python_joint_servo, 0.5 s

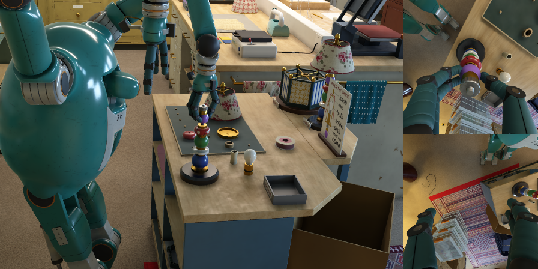R joints 14 147 13 103 -31 90 112, 308 -315 1248, 0 0 -100, 0 100 0, 126, tips 0 -75 146, 12 74 147, -12 74 147. L joints 133 49 -124 114 -59 51 113, 392 108 987, 0 0 -100, 70 72 0, 31, tips 0 24 145, 12 -24 147, -12 -24 146. Torso joints 483. Base. Camera 531 -1464 1651, -8 90 -42, 99 12 6
right.servo_j([0.238, 2.567, 0.227, 1.804, -0.536, 1.579, 1.955])
right.gripper.move(0.126)
right.move_thumb(0.000, -0.075, 0.146)
right.move_index(0.012, 0.074, 0.147)
right.move_middle(-0.012, 0.074, 0.147)
left.servo_j([2.317, 0.855, -2.162, 1.986, -1.036, 0.899, 1.969])
left.gripper.move(0.031)
left.move_thumb(0.000, 0.024, 0.145)
left.move_index(0.012, -0.024, 0.147)
left.move_middle(-0.012, -0.024, 0.146)
torso.move(0.483)
base.move(0.000, 0.000, 0.000)

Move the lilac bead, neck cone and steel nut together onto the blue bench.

right.servo_j([0.237, 2.567, 0.227, 1.804, -0.537, 1.578, 1.955])
left.servo_j([2.323, 0.860, -2.158, 1.985, -1.029, 0.909, 1.964])
left.gripper.move(0.016)
left.move_thumb(0.000, 0.008, 0.140)
left.move_index(0.012, -0.011, 0.144)
left.move_middle(-0.012, -0.013, 0.143)
